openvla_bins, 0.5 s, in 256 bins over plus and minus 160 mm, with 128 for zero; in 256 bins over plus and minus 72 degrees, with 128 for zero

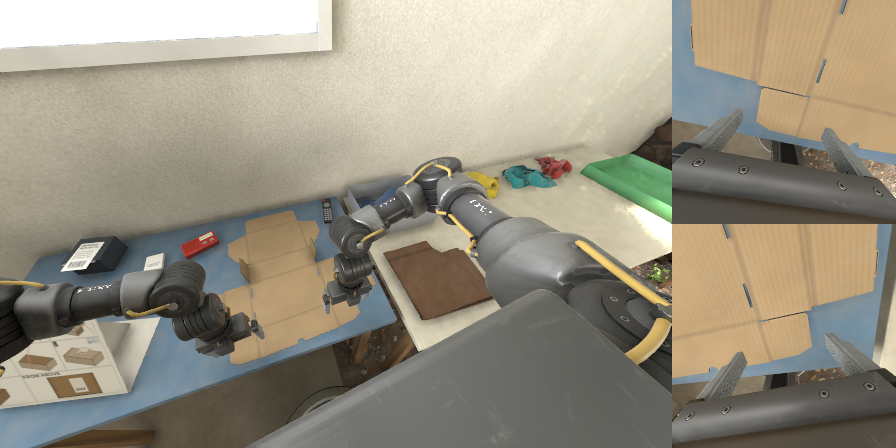R 30 240 683, -5 69 73, 93 -23 28, 110. L -263 323 607, 5 66 75, 93 -30 20, 110. Base. Camera 1520, 0 -68 -74

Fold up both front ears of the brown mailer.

125 146 144 128 128 128 254 130 144 146 128 129 129 255 128 128 128
